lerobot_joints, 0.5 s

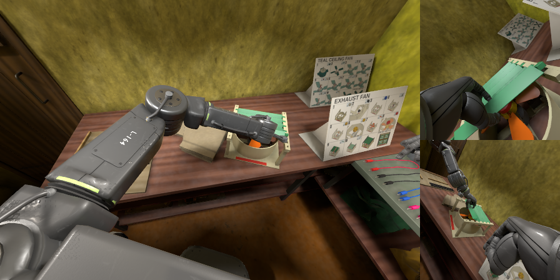R joints 94 89 -91 88 135 -62 -52, 479 -431 1082, 11 28 -95, 71 65 27, 0, tips 18 37 68, 15 40 104, 5 36 63, -8 34 56, -18 32 50. L joints 90 2 -112 77 34 -65 99, 631 -78 953, 32 0 -95, -95 2 -32, 12, tips 13 -22 105, 13 -55 105, 6 -38 54, -8 -35 48, -18 -35 44. Torso joints 746. Base. Head 14 49. Camera 130 16 1414, 64 16 -75, 24 -97 0
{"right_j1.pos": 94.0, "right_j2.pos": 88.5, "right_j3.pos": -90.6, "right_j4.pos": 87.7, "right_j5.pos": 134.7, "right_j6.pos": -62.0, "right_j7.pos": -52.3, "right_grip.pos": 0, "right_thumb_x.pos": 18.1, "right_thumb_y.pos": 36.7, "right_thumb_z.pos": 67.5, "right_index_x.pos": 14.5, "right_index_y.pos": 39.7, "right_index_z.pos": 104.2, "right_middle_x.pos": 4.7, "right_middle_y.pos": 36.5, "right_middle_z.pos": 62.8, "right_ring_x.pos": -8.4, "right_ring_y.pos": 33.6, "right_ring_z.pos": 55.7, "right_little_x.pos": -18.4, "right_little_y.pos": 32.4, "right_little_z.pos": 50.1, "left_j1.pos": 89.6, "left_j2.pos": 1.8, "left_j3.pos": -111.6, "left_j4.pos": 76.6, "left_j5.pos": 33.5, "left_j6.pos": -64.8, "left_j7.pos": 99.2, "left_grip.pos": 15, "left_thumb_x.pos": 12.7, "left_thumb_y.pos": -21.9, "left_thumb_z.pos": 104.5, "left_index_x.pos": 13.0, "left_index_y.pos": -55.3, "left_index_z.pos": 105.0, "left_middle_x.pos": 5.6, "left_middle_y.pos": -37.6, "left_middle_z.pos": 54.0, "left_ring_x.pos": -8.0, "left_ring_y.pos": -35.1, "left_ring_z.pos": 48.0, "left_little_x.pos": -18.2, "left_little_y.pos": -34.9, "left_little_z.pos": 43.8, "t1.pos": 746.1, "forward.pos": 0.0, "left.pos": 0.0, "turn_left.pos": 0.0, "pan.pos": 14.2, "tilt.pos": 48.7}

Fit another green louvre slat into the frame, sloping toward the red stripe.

{"right_j1.pos": 94.0, "right_j2.pos": 88.6, "right_j3.pos": -90.6, "right_j4.pos": 87.7, "right_j5.pos": 134.7, "right_j6.pos": -62.0, "right_j7.pos": -52.3, "right_grip.pos": 0, "right_thumb_x.pos": 18.3, "right_thumb_y.pos": 36.9, "right_thumb_z.pos": 68.4, "right_index_x.pos": 15.0, "right_index_y.pos": 39.4, "right_index_z.pos": 104.8, "right_middle_x.pos": 4.7, "right_middle_y.pos": 36.5, "right_middle_z.pos": 62.7, "right_ring_x.pos": -8.4, "right_ring_y.pos": 33.6, "right_ring_z.pos": 55.9, "right_little_x.pos": -18.3, "right_little_y.pos": 32.4, "right_little_z.pos": 50.1, "left_j1.pos": 88.8, "left_j2.pos": 0.9, "left_j3.pos": -111.7, "left_j4.pos": 74.8, "left_j5.pos": 34.2, "left_j6.pos": -64.4, "left_j7.pos": 98.0, "left_grip.pos": 0, "left_thumb_x.pos": 14.1, "left_thumb_y.pos": -30.7, "left_thumb_z.pos": 102.5, "left_index_x.pos": 13.8, "left_index_y.pos": -48.0, "left_index_z.pos": 103.6, "left_middle_x.pos": 5.6, "left_middle_y.pos": -37.7, "left_middle_z.pos": 53.9, "left_ring_x.pos": -8.1, "left_ring_y.pos": -34.8, "left_ring_z.pos": 48.2, "left_little_x.pos": -18.0, "left_little_y.pos": -34.9, "left_little_z.pos": 43.7, "t1.pos": 746.1, "forward.pos": 0.0, "left.pos": 0.0, "turn_left.pos": 0.0, "pan.pos": 14.2, "tilt.pos": 48.7}
